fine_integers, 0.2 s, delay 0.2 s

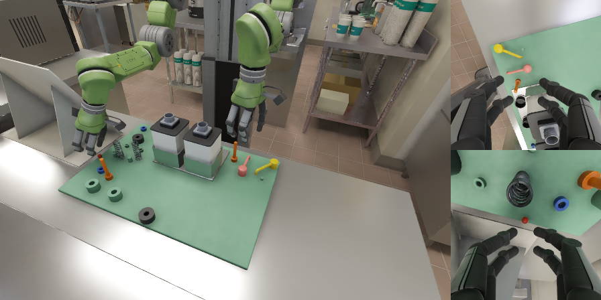R 528 -304 884, 8 -37 -93, 97 23 0, 26, tips 18 -21 147, 18 21 147, -18 20 147, -18 -21 147. L 450 173 993, 0 0 -100, 93 -38 0, 59, tips 18 29 147, 18 -46 152, -18 -30 147, -18 30 146. Base. Camera 965 235 1353, -75 -17 -64, -25 97 4
52788,-30366,88351,17477,22123,-3456,2577,1845,-2097,14658,1842,2080,14664,-1842,2040,14674,-1842,-2085,14688,45039,17250,99341,26029,17533,-11,5933,1823,2941,14673,1842,-4592,15234,-1842,-2963,14690,-1842,2955,14640,0,0,0

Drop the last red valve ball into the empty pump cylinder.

52691,-30226,86710,17499,22136,-3342,2558,1845,-2060,14713,1842,2089,14695,-1842,2063,14682,-1842,-2119,14698,45019,17266,99351,26026,17530,-9,5892,1822,2977,14619,1842,-4552,15236,-1842,-2936,14685,-1842,2907,14684,3,-13,-3
